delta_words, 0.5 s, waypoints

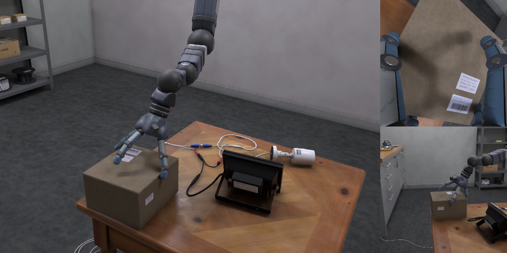R -119 569 905, -31 88 -37, -74 3 68, 150, tips 0 -96 141, 89 0 145, 3 107 135, -91 0 144. Camera 678, 2 44 90, 100 -4 0

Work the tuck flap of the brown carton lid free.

R right 5 down 2 tipnear 8 cw 1t502537511i500500500m491431517r502500501
